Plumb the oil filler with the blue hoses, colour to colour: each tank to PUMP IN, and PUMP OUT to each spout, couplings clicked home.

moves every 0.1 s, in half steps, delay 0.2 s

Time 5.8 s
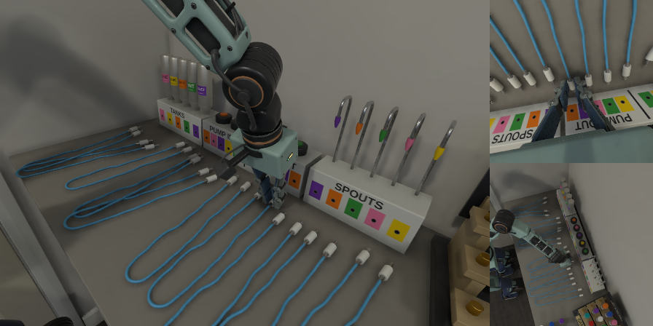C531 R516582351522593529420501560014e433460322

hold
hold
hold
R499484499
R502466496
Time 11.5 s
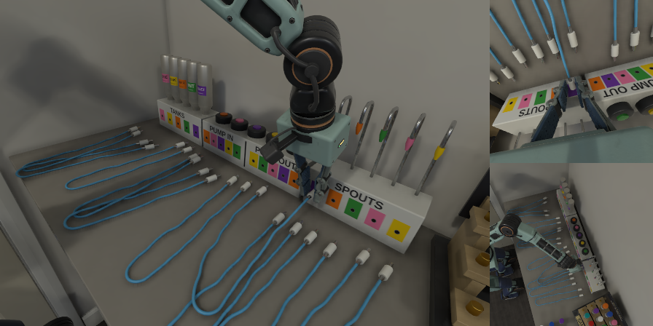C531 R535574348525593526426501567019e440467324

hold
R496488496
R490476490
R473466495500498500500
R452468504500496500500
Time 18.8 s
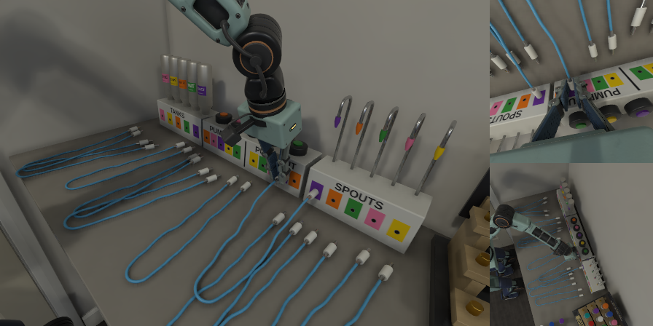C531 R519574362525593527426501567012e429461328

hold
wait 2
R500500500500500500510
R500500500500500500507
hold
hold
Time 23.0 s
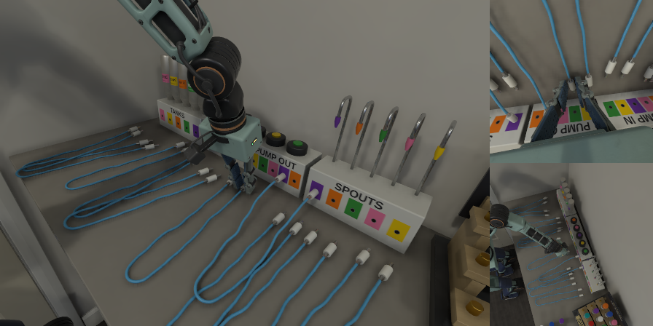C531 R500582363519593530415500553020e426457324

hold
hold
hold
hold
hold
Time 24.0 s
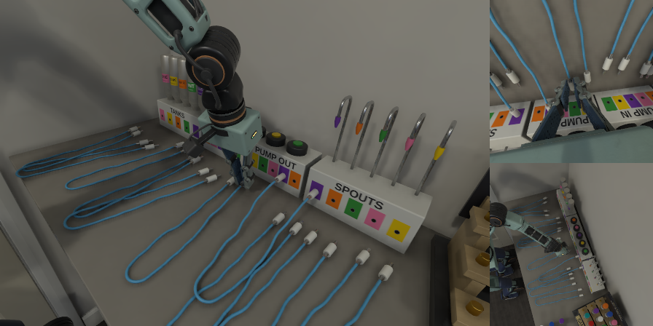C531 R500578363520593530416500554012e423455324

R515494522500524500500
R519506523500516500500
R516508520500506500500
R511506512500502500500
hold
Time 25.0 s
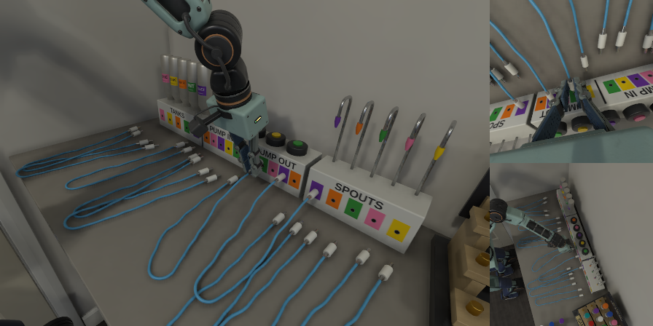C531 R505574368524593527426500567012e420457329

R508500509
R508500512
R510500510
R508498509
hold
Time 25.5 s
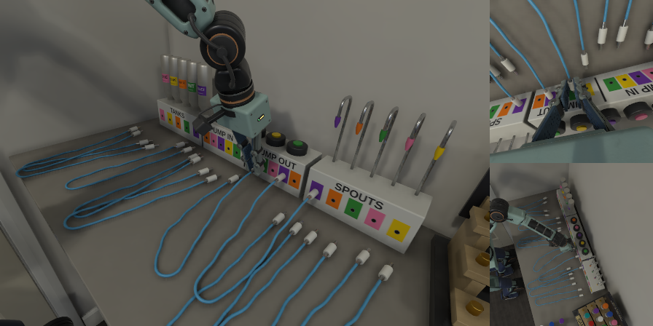C531 R506574370524593526426501567012e420458331

R507500507
hold
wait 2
R511498512503500497500
R518496519504500496500
R523494525506500495500
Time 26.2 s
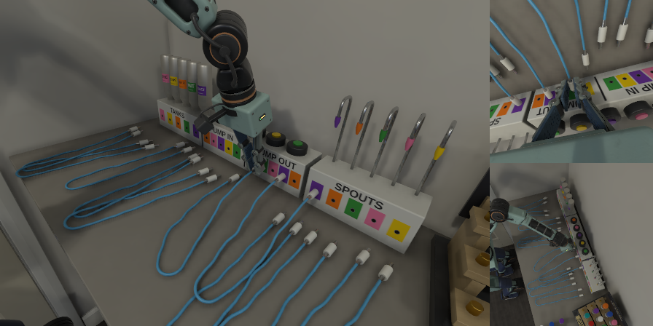C531 R507574370524594526426501567012e421459331

R525492529507500493500
R527492532
R530490535509500492500
hold
R522492526
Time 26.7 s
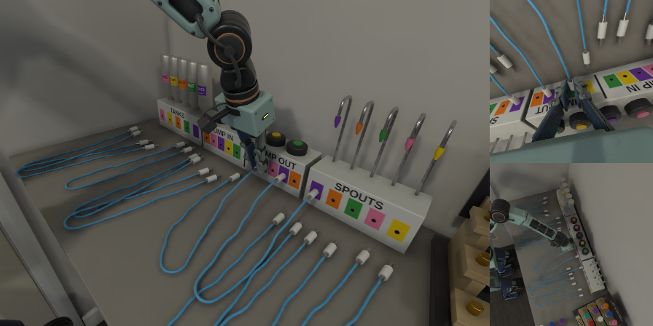C531 R508574372524594526426500567012e422460332

R510494513504500493500
R499498499500500497500
R496498496
R496500496500500500500
hold
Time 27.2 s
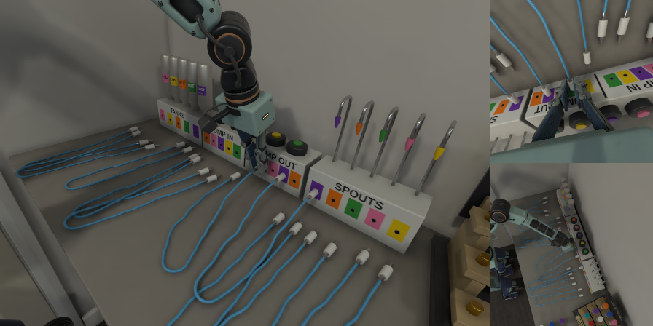C531 R508574372524593526426501567012e422459332

hold
R500500500500500500500
hold
hold
hold
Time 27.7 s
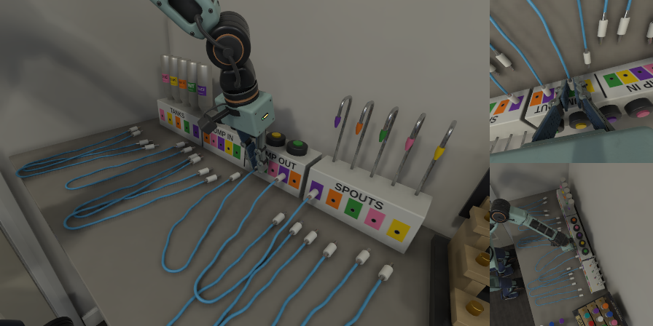C531 R508574372525593527426501567012e422459331

R499500499500500500510
R499500499500500500507
hold
hold
R500500500
hold
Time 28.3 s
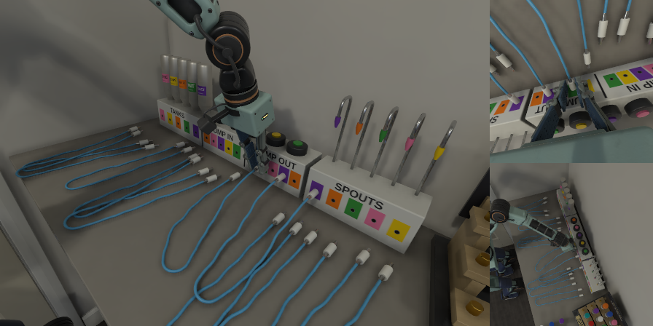C531 R508574372525593527426501567020e422459331

hold
R495486494499500501500
R488474490
R468470489
R452476490
R439488494
R435502495
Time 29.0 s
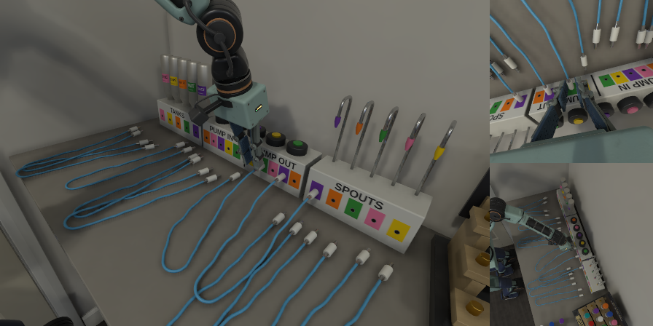C531 R505570370524593526426501567020e418456329

R449506499
R466504499
R483504500
hold
hold
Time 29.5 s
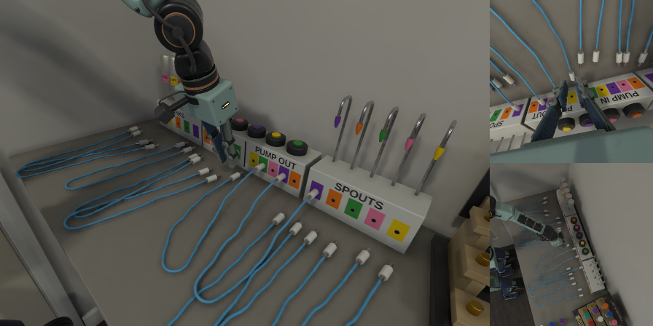C531 R490569369525593526426501567020e409450324

R500500500
R500500500
R503510503
R504520507
R508534512
R511542514501502499500
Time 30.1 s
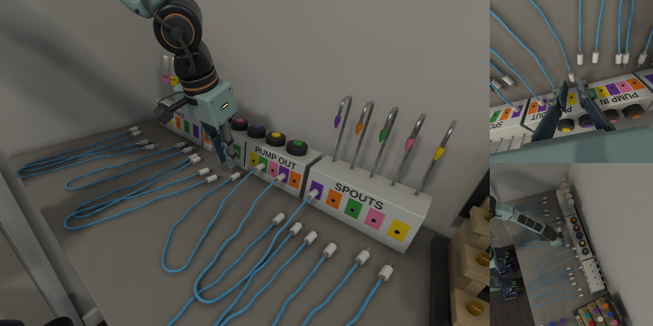C531 R490570370524593526426500567020e409451325

R511540512
R508532509
R507524507
R505520506
hold
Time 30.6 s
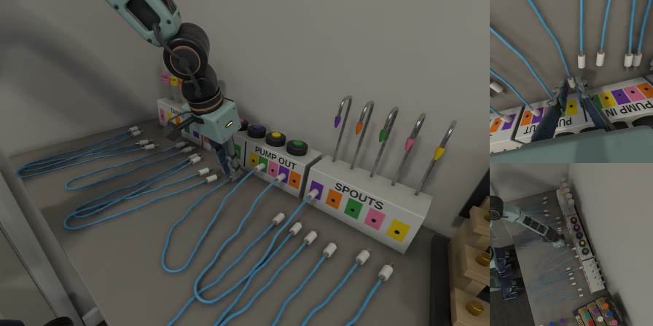C531 R493579372525593526426501568019e415455329

hold
hold
R500500500500500500481
hold
hold
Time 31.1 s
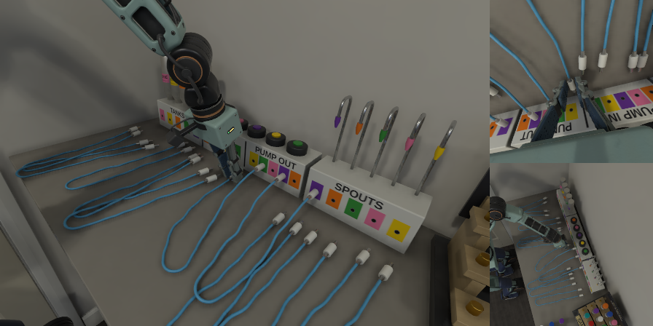C531 R493582373525593526426501568020e417456330

hold
hold
hold
hold
hold
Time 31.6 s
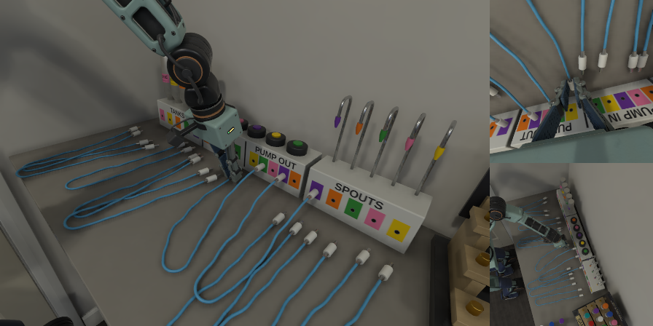C531 R493582373525593526426501568012e417456330

hold
hold
hold
R501500501
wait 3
R499482499
R500460497e475486494
R502440493
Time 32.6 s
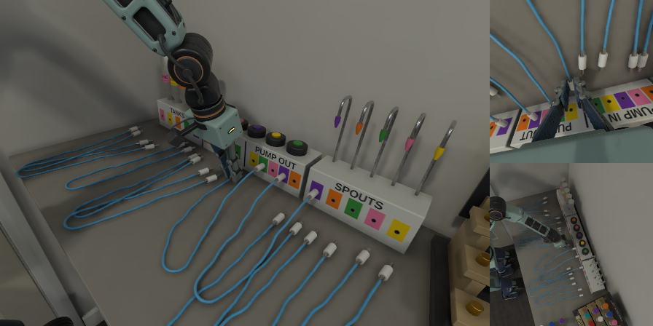C531 R494582374525593526426501568012e417457330

R512432486
R542450466
R568480447
R584498434
R587500432
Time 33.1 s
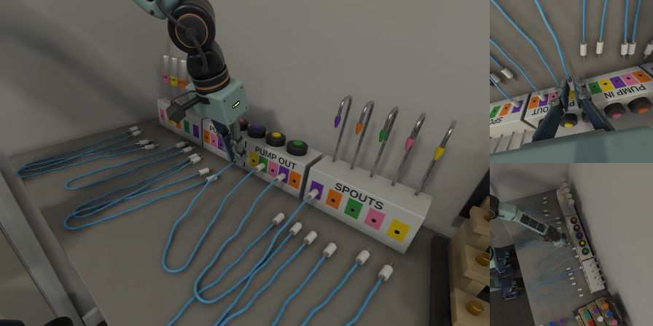C531 R497568369525593526426501568012e412452326

R585500433e557522490
R584502434e557526490
R584500432e560528488
R584500432501498499500e560528482
R584500434
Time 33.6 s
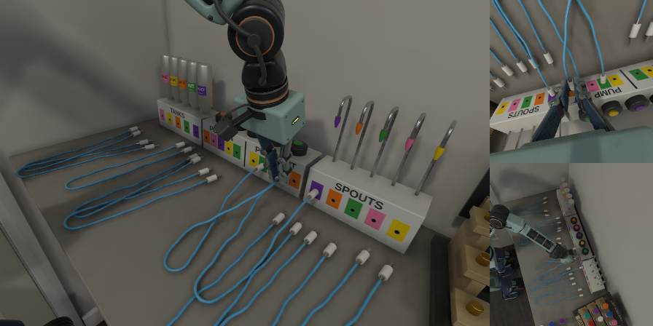C531 R520568351524593526426500568012e428458322

R582502436
R574508444
R559516458
R535524478
R514528498
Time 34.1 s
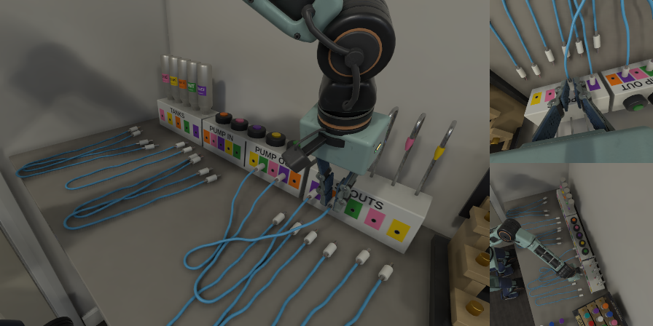C531 R541569333524593527426500567012e445467317

R504518504
R501506501
hold
hold
hold
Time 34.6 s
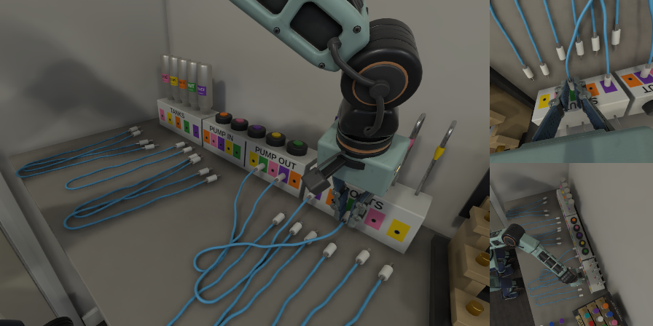C531 R546574331525593527426500567012e450471316

hold
R500500503
R501502504
R505502506
R508500509
R508500509
R507498510
R507500510
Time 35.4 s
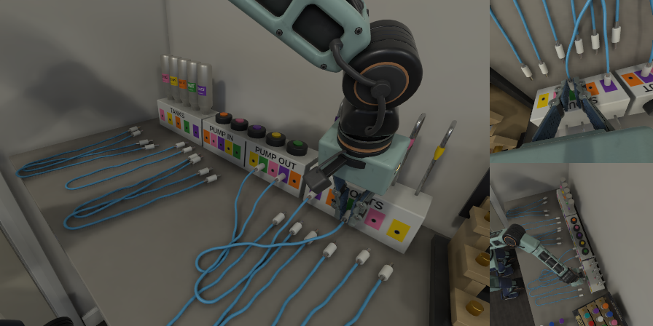C531 R547574332524593527426500567012e450472316

hold
hold
hold
R510498513
R515496519503500497500
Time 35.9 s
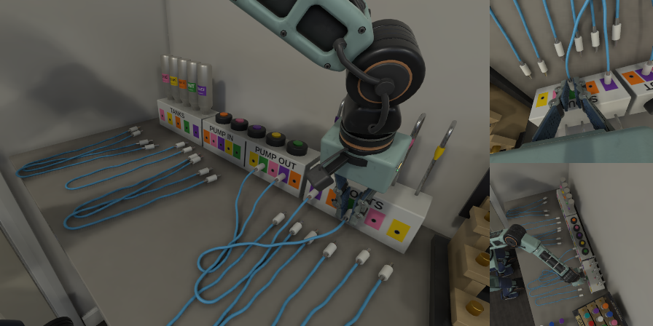C531 R548574333524593526426500567012e451473317

R519494523506500495500
R525494529507500493500
R527492532507500490500
R525492529
hold
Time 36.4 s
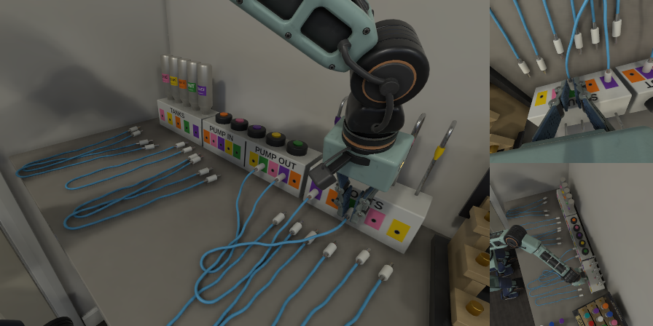C531 R549574334524593527426500567012e452475317

R523492528
R510494513503500494500
R497498500500500497500e491492505
R494500497499500499500
R494500497500500500500
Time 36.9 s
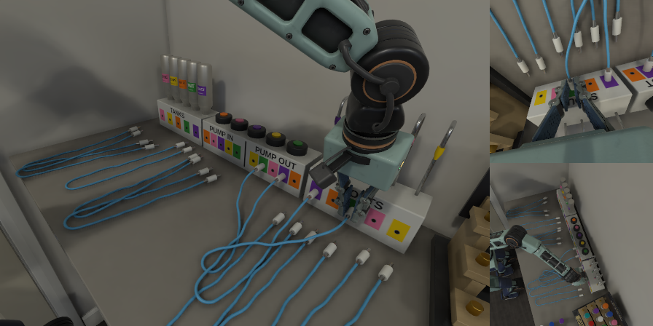C531 R549574334524593527426500567012e452475317

hold
hold
R500498500500500500500
hold
hold
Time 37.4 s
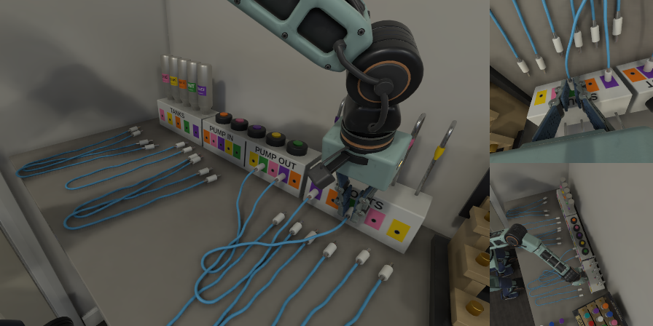C531 R549574334525593527426501567012e451474318

hold
R499500499500500500510
R499500499500500500507
hold
hold
R500500500
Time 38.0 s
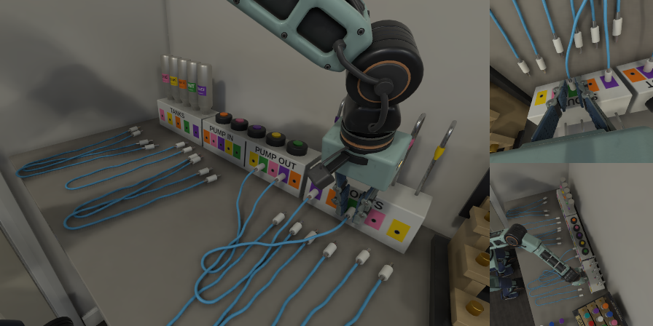C531 R549574334525593527426501567020e451474318

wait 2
R496486496
R490472487
R488468464499502501500
R490478440499508501500
R494492423500512500500
R495504422500512500500
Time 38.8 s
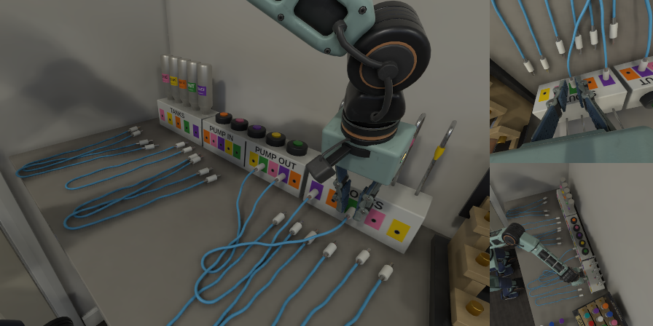C531 R547569331525593526426501568020e449471316

R497508442501508501500
R500506459499506501500
R501502480
hold
R500500500500500500500
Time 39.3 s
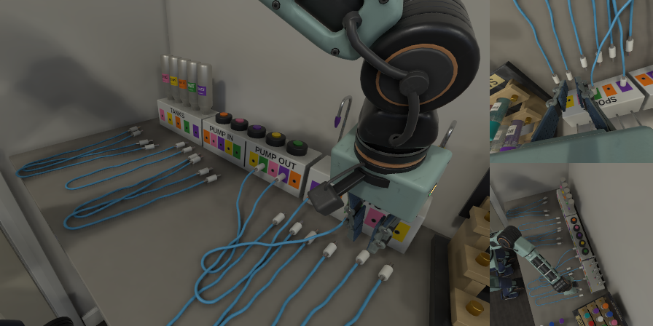C531 R546569314527593524433501574020e448467310

hold
R500502500
R503510503
R505522506
R508534509
R511540512
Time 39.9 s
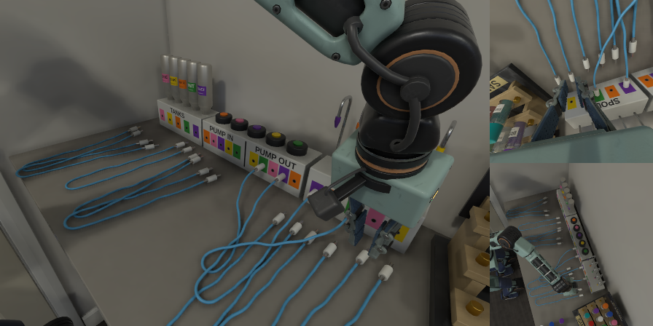C531 R546570313527593523433501574020e449468310

R511538512
R508534509501500499500e514520509
R505526506
R504520504
R503510503
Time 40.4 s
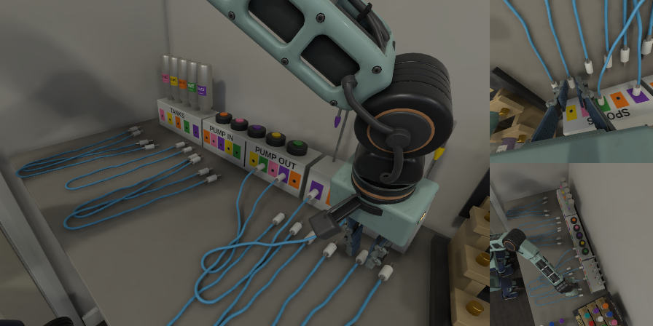C531 R549580316527593524433501574020e453473311

hold
hold
R500500500500500500481
hold
hold
hold
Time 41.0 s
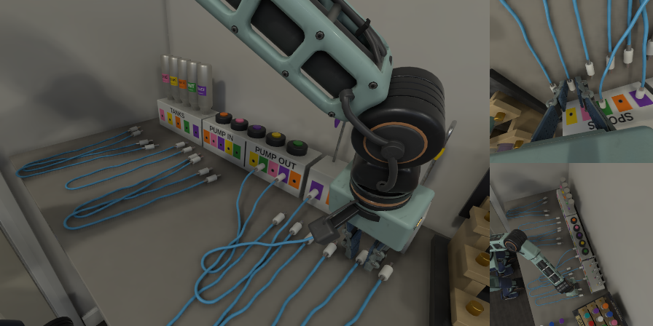C531 R549582316527593524433501574018e454475312

hold
hold
hold
hold
R500486500
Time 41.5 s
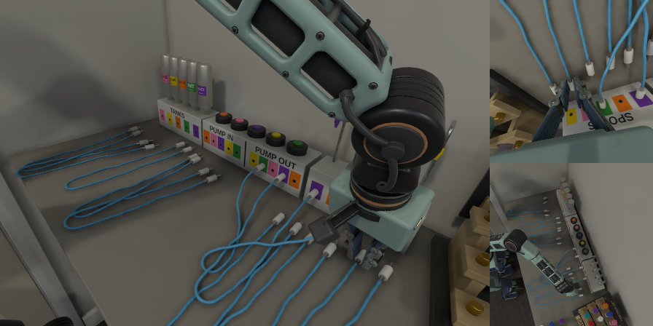C531 R549582316527593524433501574012e454475312

R499472499
R499456501500498500500
R501452510500494500500
R506468524500488500500
R510490537500484500500
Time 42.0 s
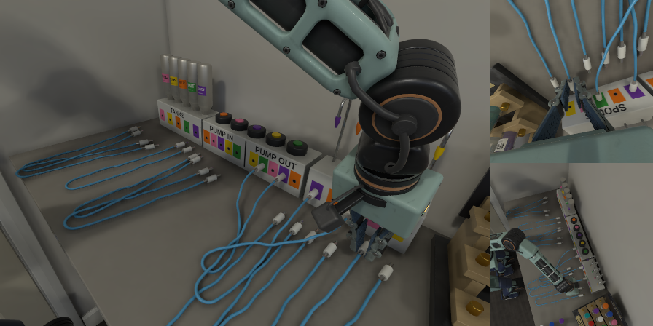C531 R549575316527593524432501573012e452472311

R516508534501488501500
R516508523
R507506510
hold
R500500500
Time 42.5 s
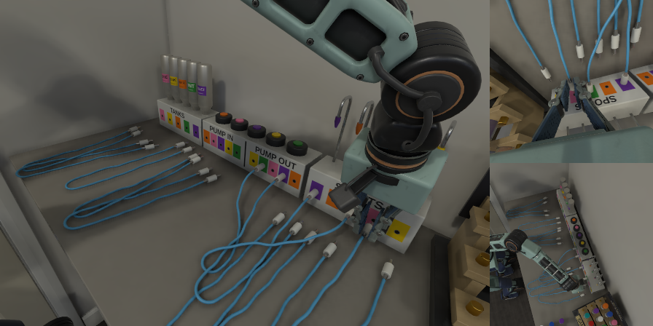C531 R553574324524593527426500567012e454475312

hold
hold
R503500500499500499500
R506500503
R505500506
R505500506
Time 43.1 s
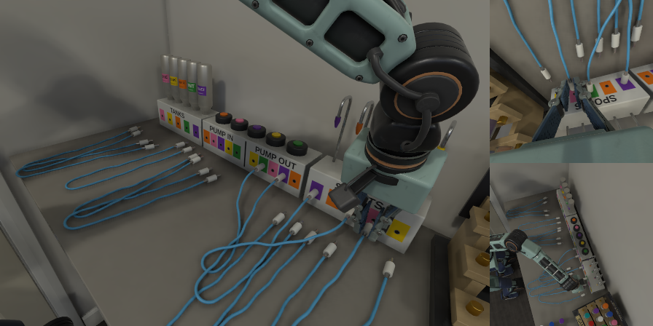C531 R553574324525593527426500567012e454475312

R507500507
R508500509
R508500509
R508500509
R508500509
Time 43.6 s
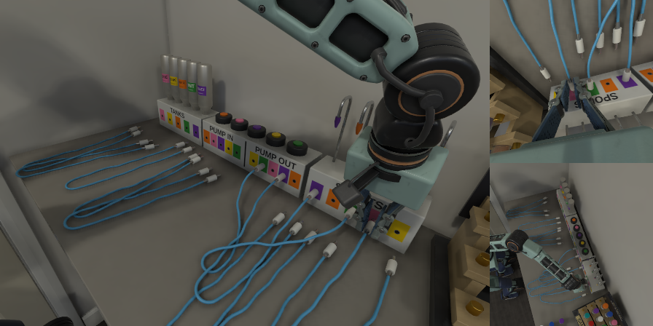C531 R555574325525593526426501567012e456477313

hold
R507500507501500499500
hold
hold
R514498515503500497500
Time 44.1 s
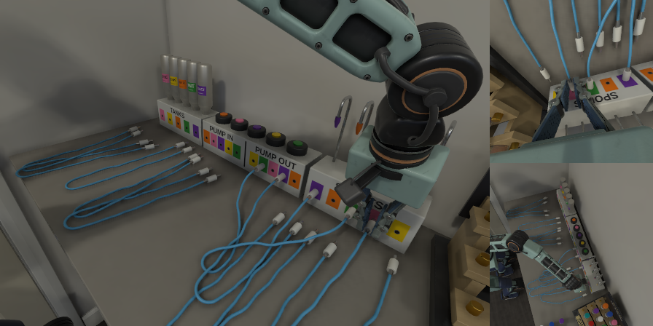C531 R555574326524594526426501567012e456478313

R518496522504500496500
R523496528506502495500
R526494530506502492500
R529492533507500490500
R532492536509500489500
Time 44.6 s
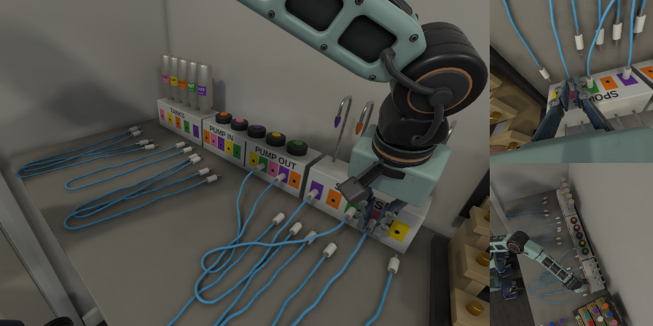C531 R556574327523594526426500567012e457480313

hold
R526492530507502490500
R511496514503502494500
R499500499500500497500
R496500496499500499500
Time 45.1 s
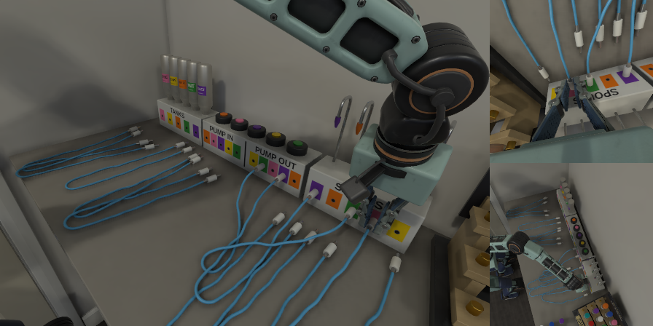C531 R557574328524593527425500567012e458480313

hold
hold
R500500500500500500500
hold
hold
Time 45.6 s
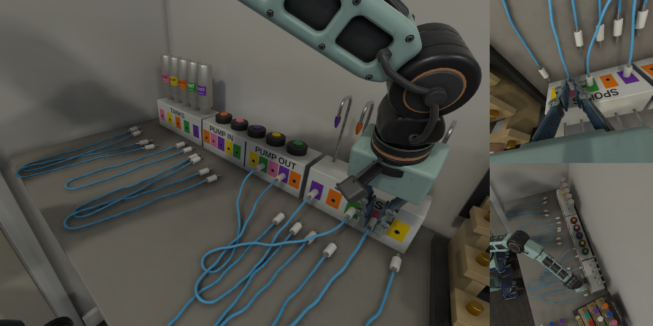C531 R557574328525593526426501567012e457478313

hold
R499500499500500500510
R499500499500500500507
hold
hold
hold
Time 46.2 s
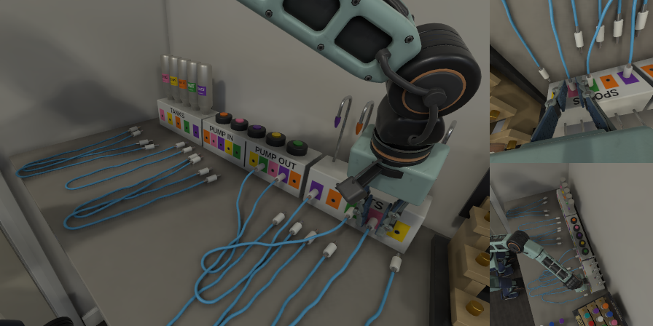C531 R556574327525593527426501567020e456478313

hold
R496486496
R493474487
R500470467499498501500
R507478446499494501500
R517492434501492501500
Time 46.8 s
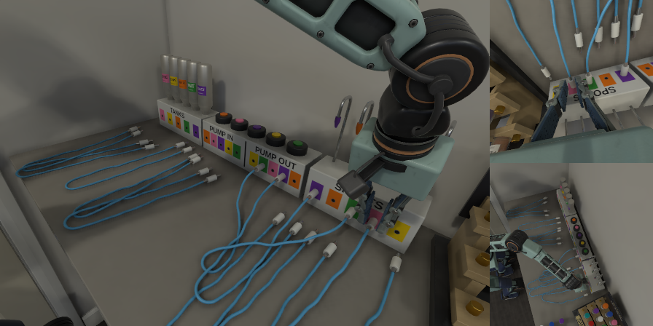C531 R556570326525593527426501567020e455477313

R520502437501492501500
R517508448500494500500
R512506466
R506502483500498500500
hold
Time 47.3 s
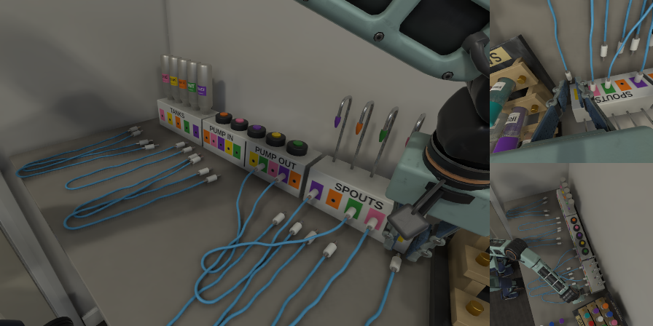C531 R559569310523593528422500562020e460479303

hold
hold
R501510504
R504520507
R508534512
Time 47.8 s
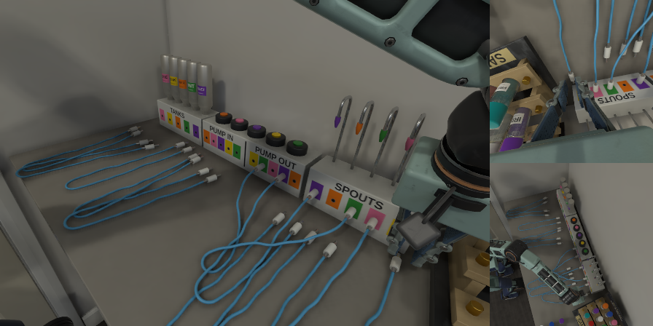C531 R560570309522593528421500562020e461480302

R510540513500502500500
R508540512
R507534510
R507524507
R503518506
